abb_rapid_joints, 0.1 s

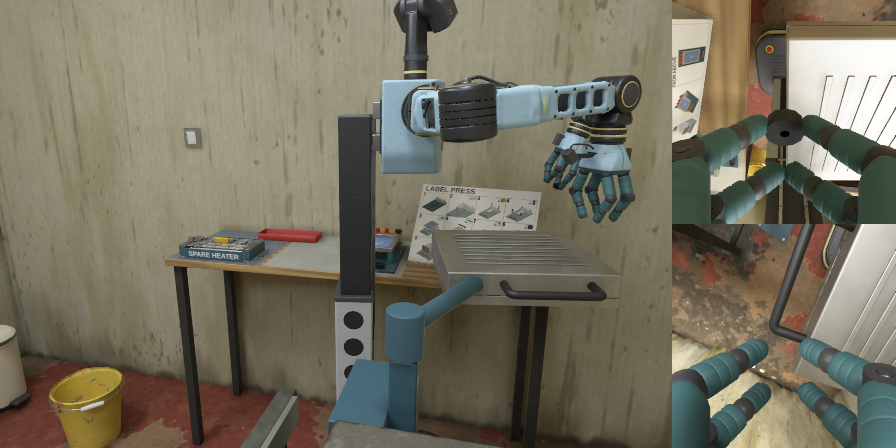R joints 88 88 -83 118 -87 94 99, 388 -388 1215, 0 1 -100, -35 94 1, 21, tips 19 -18 131, 19 18 131, -19 18 131, -19 -18 131. L joints 95 14 -95 75 -67 98 -30, 442 23 1210, -36 1 -93, -2 -100 0, 20, tips 19 19 131, 19 -18 130, -19 -7 126, -19 8 126. Torso joints 921. Base. Camera -24 -1322 1426, -10 96 -25, 99 10 -2
T_ROB_R: MoveAbsJ [88.4,88.5,-83.1,117.8,-87.5,94.5,98.9], vmax, fine, tool0;
T_ROB_R: g_MoveTo 20.5;
T_ROB_R: Set_thumb [18.5,-18.3,130.8];
T_ROB_R: Set_index [18.6,18.4,130.8];
T_ROB_R: Set_middle [-18.6,18.3,131.2];
T_ROB_R: Set_ring [-18.6,-17.8,130.7];
T_ROB_L: MoveAbsJ [94.8,14.0,-95.2,74.8,-66.5,97.9,-29.7], vmax, fine, tool0;
T_ROB_L: g_MoveTo 20.2;
T_ROB_L: Set_thumb [18.5,18.5,130.6];
T_ROB_L: Set_index [18.6,-17.9,130.4];
T_ROB_L: Set_middle [-18.6,-6.7,126.2];
T_ROB_L: Set_ring [-18.6,7.6,126.4];
Set_torso [920.8];
Set_base [0.0,0.0,0.0];

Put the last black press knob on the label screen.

T_ROB_R: MoveAbsJ [88.5,88.7,-83.0,118.7,-87.4,94.7,99.6], vmax, fine, tool0;
T_ROB_R: g_MoveTo 20.1;
T_ROB_R: Set_thumb [18.2,-17.8,130.9];
T_ROB_R: Set_index [18.6,18.5,130.7];
T_ROB_R: Set_ring [-18.6,-17.2,130.9];
T_ROB_L: MoveAbsJ [94.9,14.9,-95.2,76.1,-66.5,97.6,-29.3], vmax, fine, tool0;
T_ROB_L: g_MoveTo 4.9;
T_ROB_L: Set_thumb [18.5,9.7,127.9];
T_ROB_L: Set_index [18.6,-2.3,124.4];
T_ROB_L: Set_middle [-18.6,-5.8,125.7];
T_ROB_L: Set_ring [-18.6,7.0,126.1];
Set_base [-10.1,4.9,2.2];
